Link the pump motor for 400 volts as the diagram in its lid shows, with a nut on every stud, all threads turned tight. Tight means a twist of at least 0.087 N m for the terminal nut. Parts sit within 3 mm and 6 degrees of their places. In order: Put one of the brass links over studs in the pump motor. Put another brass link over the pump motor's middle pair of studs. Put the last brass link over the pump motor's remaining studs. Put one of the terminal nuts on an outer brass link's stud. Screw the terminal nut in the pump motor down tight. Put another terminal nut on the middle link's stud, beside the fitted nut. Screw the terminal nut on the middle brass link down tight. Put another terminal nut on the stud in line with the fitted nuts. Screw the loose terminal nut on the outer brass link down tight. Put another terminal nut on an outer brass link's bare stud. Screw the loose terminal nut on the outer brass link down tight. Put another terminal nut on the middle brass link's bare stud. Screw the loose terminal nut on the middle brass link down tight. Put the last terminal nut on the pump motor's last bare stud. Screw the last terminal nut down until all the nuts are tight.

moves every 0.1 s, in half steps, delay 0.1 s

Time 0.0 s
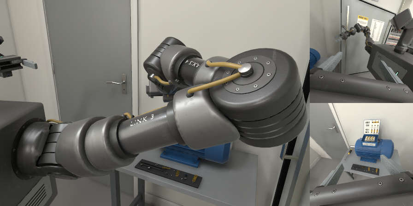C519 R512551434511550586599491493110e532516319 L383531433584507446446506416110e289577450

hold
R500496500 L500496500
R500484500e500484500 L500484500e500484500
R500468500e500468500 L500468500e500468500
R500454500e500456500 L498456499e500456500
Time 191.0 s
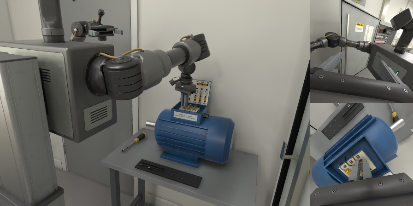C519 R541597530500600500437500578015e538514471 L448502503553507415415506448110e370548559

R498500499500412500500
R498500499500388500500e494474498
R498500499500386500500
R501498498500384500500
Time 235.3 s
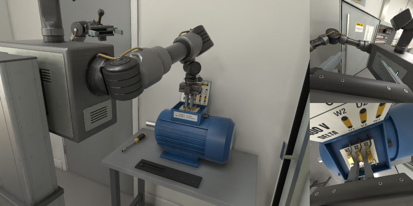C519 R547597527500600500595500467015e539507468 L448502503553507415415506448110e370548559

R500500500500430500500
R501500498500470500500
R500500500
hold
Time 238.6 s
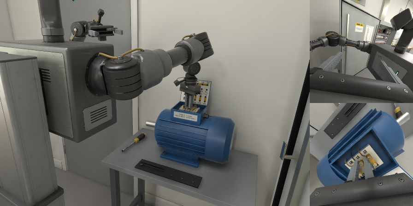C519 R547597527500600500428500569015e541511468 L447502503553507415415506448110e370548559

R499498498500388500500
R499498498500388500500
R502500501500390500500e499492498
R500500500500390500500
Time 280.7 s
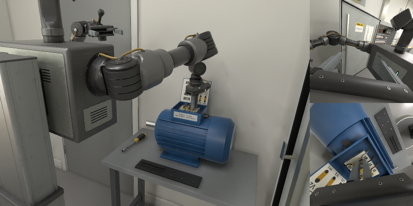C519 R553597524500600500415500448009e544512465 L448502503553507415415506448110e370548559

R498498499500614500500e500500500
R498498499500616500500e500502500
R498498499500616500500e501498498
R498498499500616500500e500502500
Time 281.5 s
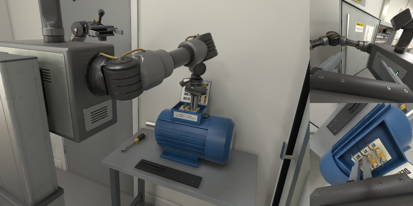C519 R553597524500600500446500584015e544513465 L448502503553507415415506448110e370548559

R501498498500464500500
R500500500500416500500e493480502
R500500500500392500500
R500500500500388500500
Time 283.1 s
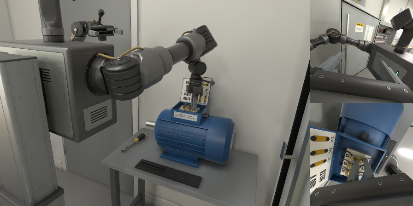C519 R553597524500600499542499409015e542507466 L448502503553507415415506448110e370548559

R500500500502390501500e503502497
R500500500502390501500e505506497
R500500500500390500500e503502497
R501500498500388500500e500498500
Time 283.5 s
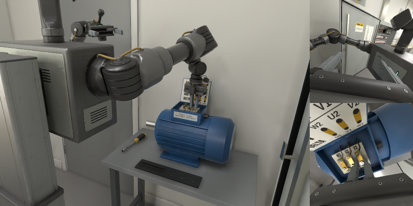C519 R553597524500600500590500457015e542508465 L448502503553507415415506448110e370548559

R500500500500388500500e500500500
R500498500500388500500e500502500
R500500500500390500500
R500500500500390500500e501500498
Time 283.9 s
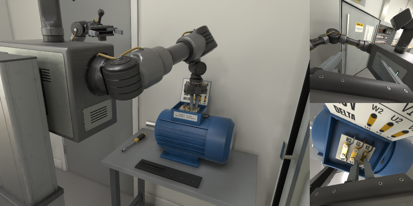C519 R553597524500600500593500536015e542507466 L448502503553507415415506448110e370548559

R498498499500390500500e503502497
R500500500500398500485
R500500500500430500500e500500500
R500500500500470500500
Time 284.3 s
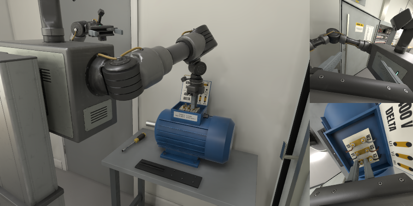C519 R553597524500600500547500588010e542507466 L448502503553507415415506448110e370548559

hold
hold
hold
hold
R501500498500546500500
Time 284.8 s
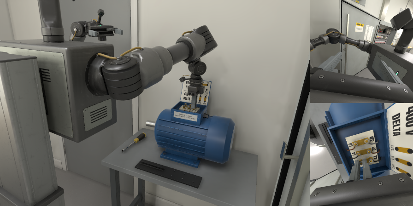C519 R553597524500600500549500587009e542508466 L447502503553507415415506448110e370548559

R501500498500592500500
R501500498500616500500
R501500498500616500500e504516499
R499500498500616500500
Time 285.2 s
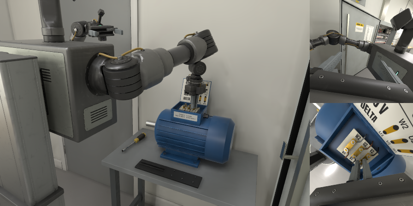C519 R553597524500600500594500534009e543511465 L448502503553507415415506447110e370548559

R499500498500616500500e499502502
R499500498500616500500e501496498
R499500498500614500500e501496498
R499500498499616502500e500500500
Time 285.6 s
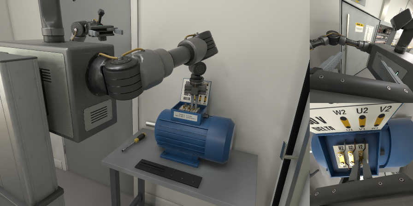C519 R553597524501600500588500453009e544512465 L448502503553507415415506448110e370548559

R497500497499616502500e500500500
R497500497500616500500e499502502
R497500497500616500500e499500502
R496500499499614502500e498496501
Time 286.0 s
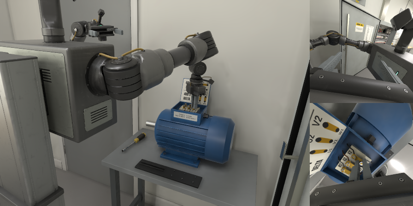C519 R553597524501600500513500401009e544512465 L448502503553507415415506448110e370548559

R496500499499614502500
R496500499499614502500e499504502
R496500499499616502500e498494501
R496500499500616500500
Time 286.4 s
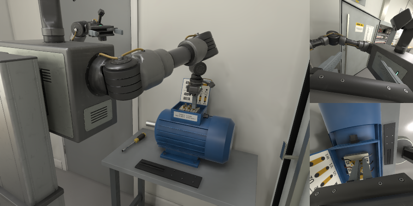C519 R553597524500600500444500417009e544511465 L448502503553507415415506448110e370548559

R498500501500612500500e500502500
R498500501499590502500
R498500501500566500500e498496501
R498500501500536500500
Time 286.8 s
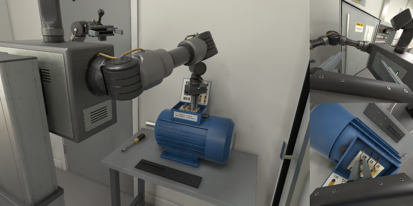C519 R553597524500600500405500469009e543512465 L448502503553507415415506448110e370548559

hold
hold
hold
R498500501500500500510
R498500501502500501506
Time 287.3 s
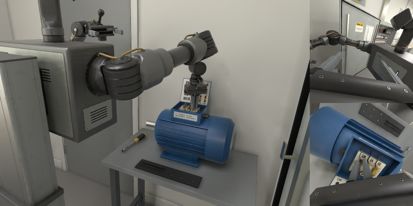C519 R553597524500600500403500474011e543511466 L448502503553507415415506448110e370548559

hold
hold
hold
hold
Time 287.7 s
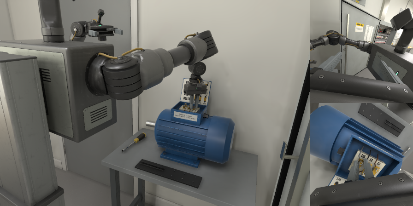C519 R553597524500600500403500474015e544512465 L448502503553507415415506448110e369548559

R500494500500496500500
R500484500500488500500
R503478505500480500500
R506480510500478500500
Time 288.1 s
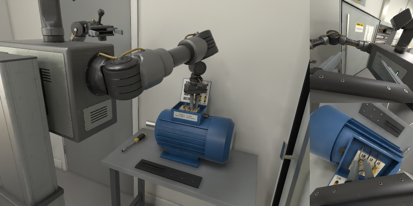C519 R553595524500600500405500469015e543510465 L448502503553507415415506448110e370548559

R510488517498478499500
R512494524500478500500
R510504525500478500500
R508514519500478500500
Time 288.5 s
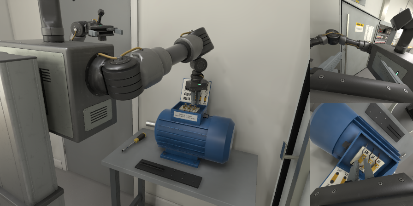C519 R555593528500600500411500454015e538510470 L448502503553507415415506448110e370548559

R505518512500478500500
R503516503500478500500
R502512501501484498500
R501508498500492500500
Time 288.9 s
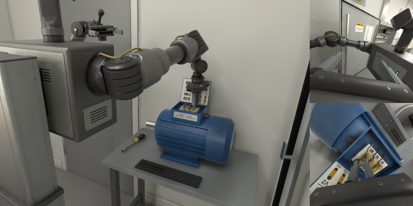C519 R556596530500600500420500440015e536512473 L448502503553507415415506448110e370548559

R501504498500498500500
R500502500
hold
R500500500500500500485
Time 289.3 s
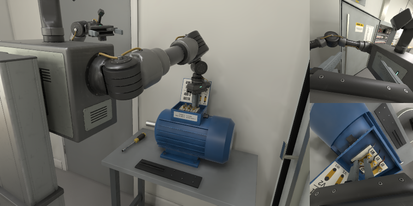C519 R556597530500600500421500439015e536513473 L448502503553507415415506448110e370548559

hold
hold
hold
hold
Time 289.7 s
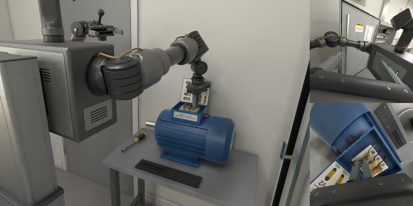C519 R556597530500600500421500439009e536513473 L448502503553507415415506448110e370548559

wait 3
R498500499500520500500
R498500499500540500500
R498500499500546500500
R499500498500538500500
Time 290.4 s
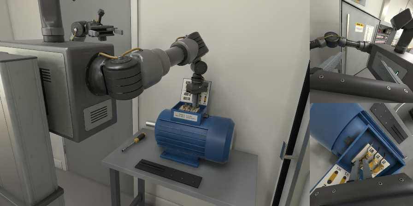C519 R556597530500600500410500457009e536514473 L448502503553507415415506448110e370548559

R499500498500522500500
hold
R500498500500498500500
hold
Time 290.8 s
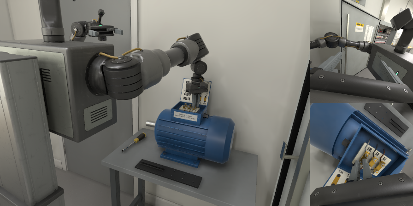C519 R556597530500600500406500465009e536515473 L448502503553507415415506448110e370548559

hold
hold
hold
R501500498500510500500
R501500498500520500500
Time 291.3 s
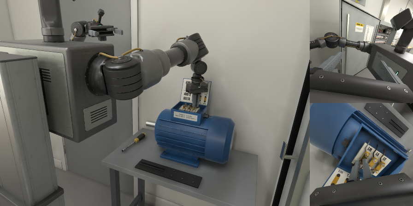C519 R556597530500600500406500466009e536515473 L448502503553507415415506448110e370548559

hold
hold
hold
R500500500500502500510
R500500500500502500506
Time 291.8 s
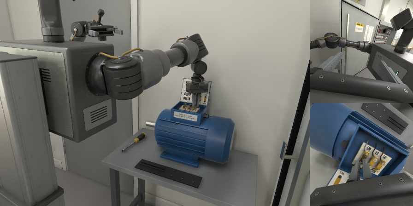C519 R556597530500600500404500472009e536515473 L448502503553507415415506448110e370548559

hold
hold
R498492499500494500500
R498482499500480500500
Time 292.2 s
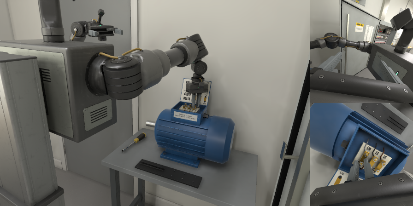C519 R556597530500600500404500471015e536515473 L448502503553507415415506448110e370548559

R496478501500468500500
R488480505500464500500
R479488509500464500500
R474494512500464500500
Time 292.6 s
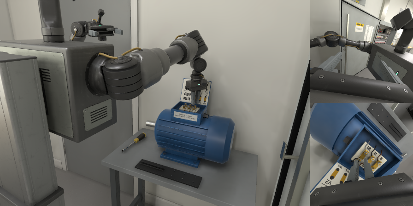C519 R553593532500600500416500446015e535511473 L448502503553507415415506448110e370548559

R476502512500466500500
R481512509500466500500
R488518505500464500500
R496518501500464500500
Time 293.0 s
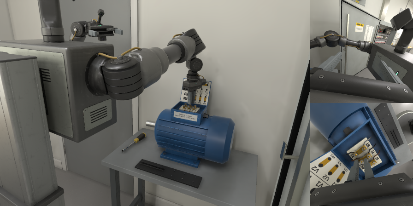C519 R550595533500600500432500426015e533511474 L448502503553507415415506448110e370548559

R500514500500474500500
R500508500
R500504500502496501500
R500500500
